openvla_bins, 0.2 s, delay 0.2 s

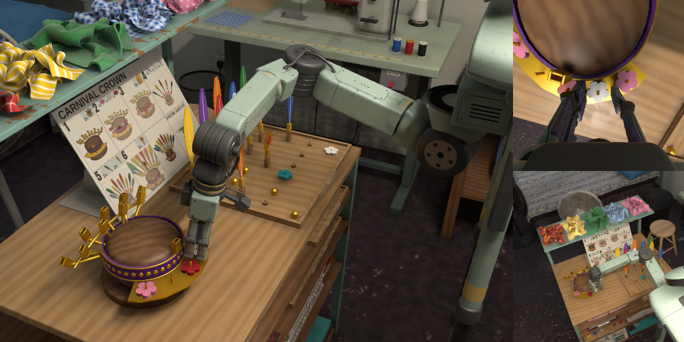R -119 147 1195, -19 80 57, 11 -55 82, 41. Base. Camera 874, 1 -83 -56

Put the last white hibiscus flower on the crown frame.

132 117 127 128 129 129 88 128 128 128
